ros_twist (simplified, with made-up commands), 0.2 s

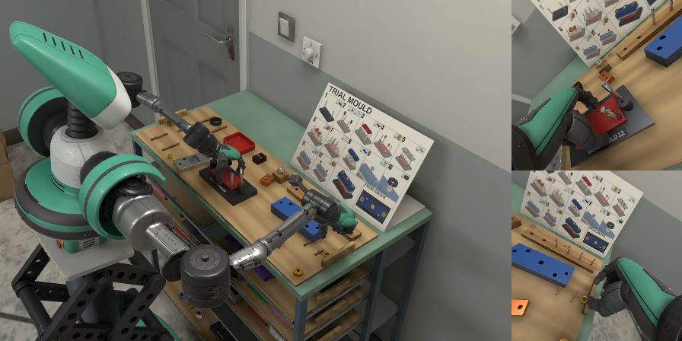R 495 -428 113, 1 21 -98, 100 -1 1, 15, tips 15 26 124, 16 68 125, 6 44 74, -10 40 66, -21 39 60. L 469 -11 44, -1 3 -100, -100 1 1, 49, tips 15 -13 124, 23 -76 125, 6 -77 125, -10 -43 56, -22 -42 51. Base. Camera -306 -1141 1121, 49 63 -61, 79 -61 0

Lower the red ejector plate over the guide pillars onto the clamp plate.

right_twist: {linear: {x: 0.000, y: 0.000, z: 0.000}, angular: {x: 0.00, y: 0.00, z: 0.00}}
right_gripper: {position: 0.016}
right_thumb: {thumb_x: 0.000, thumb_y: 0.000, thumb_z: 0.000}
right_index: {index_x: 0.000, index_y: 0.000, index_z: 0.000}
right_middle: {middle_x: 0.000, middle_y: 0.000, middle_z: 0.000}
right_ring: {ring_x: 0.000, ring_y: 0.000, ring_z: 0.000}
right_little: {little_x: 0.000, little_y: 0.000, little_z: 0.000}
left_twist: {linear: {x: -0.009, y: 0.007, z: -0.003}, angular: {x: 0.00, y: 0.00, z: 0.00}}
left_gripper: {position: 0.034}
left_thumb: {thumb_x: 0.000, thumb_y: 0.000, thumb_z: 0.000}
left_index: {index_x: 0.000, index_y: 0.000, index_z: 0.000}
left_middle: {middle_x: 0.000, middle_y: 0.000, middle_z: 0.000}
left_ring: {ring_x: 0.000, ring_y: 0.000, ring_z: 0.000}
left_little: {little_x: 0.000, little_y: 0.000, little_z: 0.000}
cmd_vel: {linear: {x: 0.000, y: 0.000}, angular: {z: 0.00}}
